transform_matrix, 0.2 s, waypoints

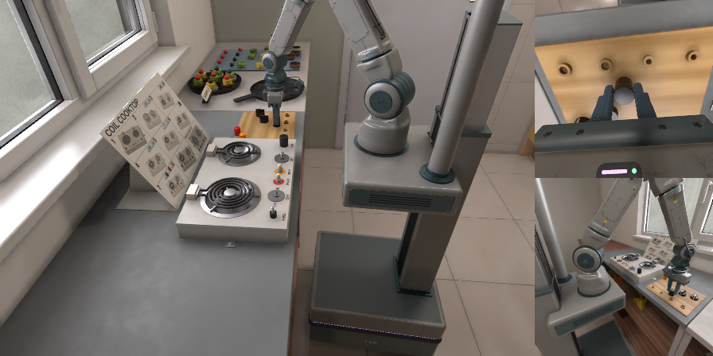R 422 -193 36, 0 0 -100, -6 100 0, 28. Base. Camera 214 989 668, 17 -78 -60, -98 -18 -4
matrix: -0.998 -0.056 -0.001 0.422 -0.056 0.998 0.002 -0.193 0.001 0.002 -1.000 0.036; gripper: 0.028
base: 0.000 0.000 0.000

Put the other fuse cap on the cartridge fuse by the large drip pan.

matrix: -0.996 -0.091 -0.001 0.421 -0.091 0.996 0.002 -0.189 0.001 0.002 -1.000 0.053; gripper: 0.024
